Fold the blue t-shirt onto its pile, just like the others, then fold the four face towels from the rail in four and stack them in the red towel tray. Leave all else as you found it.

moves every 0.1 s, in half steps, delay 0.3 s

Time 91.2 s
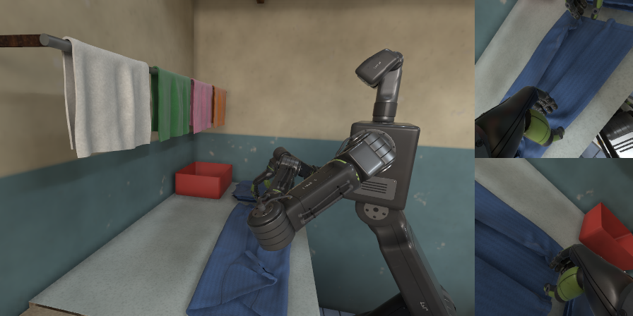C512 R534607513514599497403514521030t515524625i521570626m504570626r487570622l473572609e614587540 L545606447538590479579457456036t515479624i521427625m504428625r488427622l473425609e521569375

R517498502501496502500e515492519 L485494521503508503500
R525498502501492504500e525484533 L475492531506512507500
R532498502500492506500e533480539 L468490542508516508500
R537498500500490506500e539480539 L464490551509520510500
R538498502500488506500 L461492556509522512500
R538498502500488506500 L462492558511522511500
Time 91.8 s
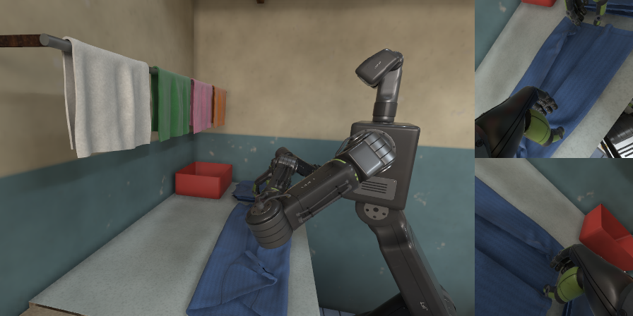C512 R537607513512599498402512517036t515521625i521572626m504573626r487572622l473575609e619585546 L540605452533592479577461449036t515479624i521427625m504428625r488427622l473425609e520569379

R537500500500488506500 L463494555511522510500
R533500501500488506500 L466494557511522511500
R532500502500488506500 L468496558511522511500
R530500502502488506500 L470496560511522511500
R527500501502488506500 L472498559511520511500
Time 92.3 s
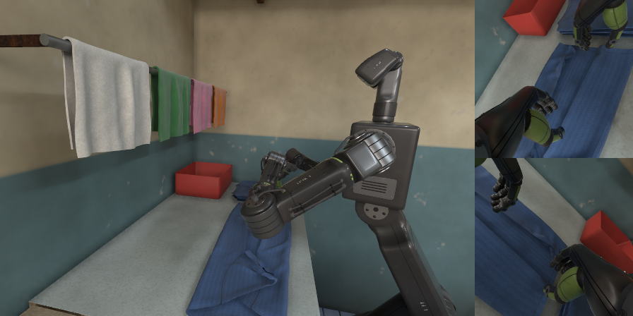C512 R547608513506600499400506506036t515521625i521572626m504573626r487572622l473575609e631583552 L528604467520596482567473431036t515479624i521427625m504428625r488427622l473425609e517568387

R525500500499488504500 L472498559511522510500
R525500500499490502500 L472498559510524508500
R521500501501490502500 L473500561510524506500
R519502501501490502500 L471504564509524504500
R519504501500492500500 L472506565509526502500
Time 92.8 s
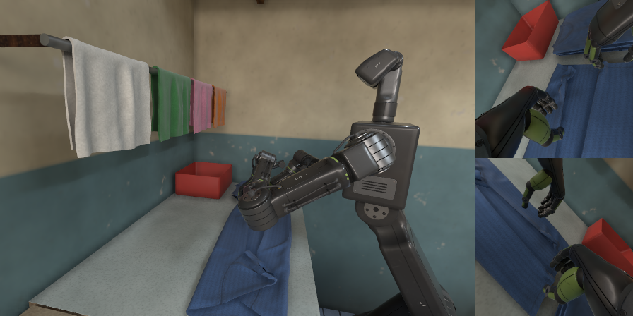C512 R554608514501600500400501495036t515521625i521572626m504573626r487572622l473575609e641580556 L519604484508599488553486416036t515479624i521427625m504428625r488427622l473425609e516568396

R519504501500492500500 L474508567509526502500
R516504500500490500500 L479510568509526504500
R515504500500492500500 L485512566509526504500
R512504499500492500500 L492512564509526502500e506496552
R512504499500492500500 L501512564509524502500e508494552
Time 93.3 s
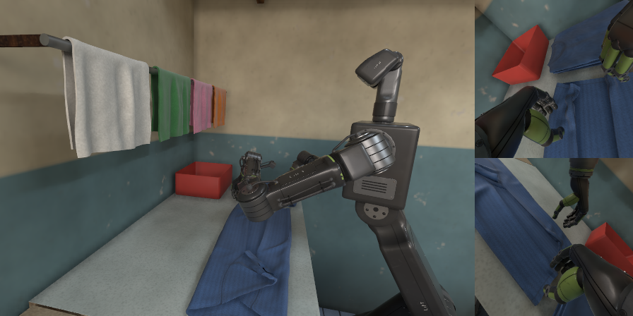C512 R559609515500600500401500486036t515521625i521572626m504573626r487572622l473575609e647578558 L511606503503600494531493405036t515479624i521427625m504428625r488427622l473425609e516567409

R512502497500492500500 L509512558507520502500
R509502495 L513510550502516501500
R505502497500496500500 L512508538502510501500
R503500497 L509506527502506501500
L506504513
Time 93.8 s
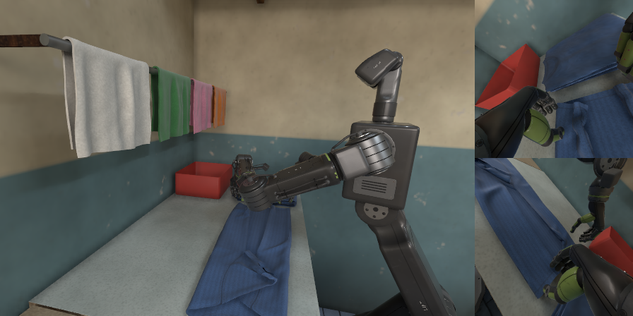C512 R562611515500600500402500479036t515521625i521572626m504573626r487572622l473575609e650576559 L510610521500600499509499400036t515479624i521427625m504428625r488427622l473425609e518566423

hold
hold
hold
R499502498 L501500496
R499506498 L498504494
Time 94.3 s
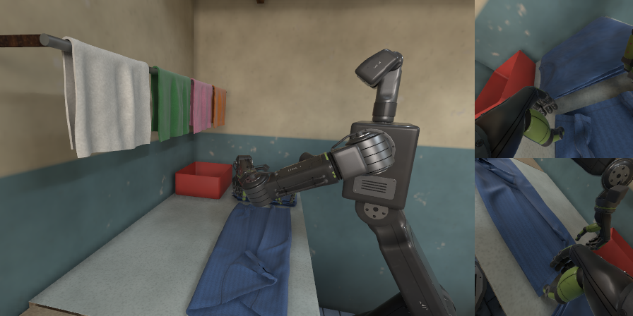C512 R562611515500600500403500477036t515521625i521572626m504573626r487572622l473575609e651576559 L512611526499600500505500400036t515479624i521427625m504428625r488427622l473425609e520566427

R499510498 L498510492
R499514496 L496514493
R499516496 L495516491
R499518498 L495518491
R499518498 L495518491
